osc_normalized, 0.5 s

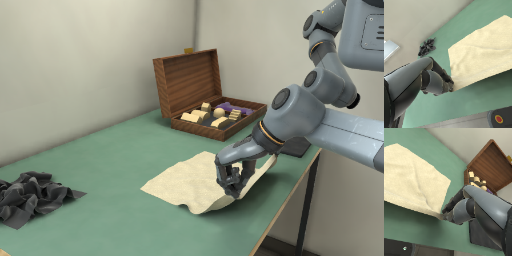R 275 -101 862, -5 -1 -100, 97 -22 -4, 0, tips 16 39 124, 24 51 125, 6 49 125, -14 43 56. L 271 169 865, -4 -2 -100, -98 -19 4, 0, tips 18 -45 123, 24 -53 126, 6 -43 122, -14 -43 56. Base. Camera 42 745 1224, 48 -81 -34, -85 -52 4

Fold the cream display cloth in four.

[0.189, -0.019, 0.075, 0.036, 0.139, -0.092, 1.00, 0.000, 0.000, 0.000, 0.000, 0.000, 0.000, 0.000, 0.000, 0.000, 0.000, 0.000, 0.000, 0.190, -0.018, 0.104, -0.020, 0.118, 0.057, 1.00, 0.000, 0.000, 0.000, 0.000, 0.000, 0.000, 0.000, 0.000, 0.000, 0.000, 0.000, 0.000, 0.000, 0.000, 0.000]
